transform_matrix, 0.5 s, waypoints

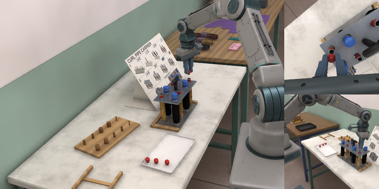R 455 -477 200, 1 0 -100, 58 82 0, 16. Base. Camera 62 1058 906, 35 -82 -46, -94 -34 -10
matrix: -0.817 0.576 0.005 0.455 0.576 0.817 -0.004 -0.477 -0.007 0.000 -1.000 0.200; gripper: 0.016
base: 0.000 0.000 0.000

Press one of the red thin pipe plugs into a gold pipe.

matrix: -0.817 0.576 0.006 0.454 0.576 0.817 -0.005 -0.476 -0.007 0.000 -1.000 0.185; gripper: 0.000
base: 0.000 0.000 -0.001
